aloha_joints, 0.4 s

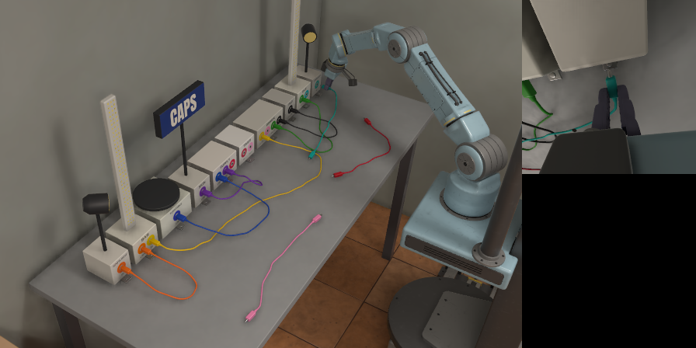R joints 26 56 -1 65 -5 54 -47, 697 -286 51, 24 0 -97, 1 -100 0, 11. Torso joints 465. Base. Camera -159 1543 1286, 41 -65 -64, -84 -54 1
[0.447, 0.978, -0.010, 1.135, -0.091, 0.949, -0.814, 0.16, 0.465, 0.000, 0.000, 0.000]

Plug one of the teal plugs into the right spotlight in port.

[0.445, 0.983, -0.010, 1.126, -0.092, 0.952, -0.813, 0.00, 0.465, 0.000, 0.000, 0.000]
